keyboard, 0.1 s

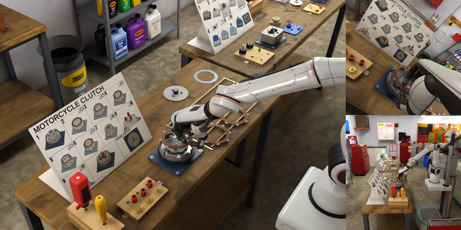R 64 1015 1031, 2 100 -2, -79 3 61, 3, tips 24 48 155, 26 83 157, 9 62 94, -14 58 85, -29 54 80. Base. Camera 1108, 0 65 76, 100 0 0

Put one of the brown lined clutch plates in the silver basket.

> f5 x3
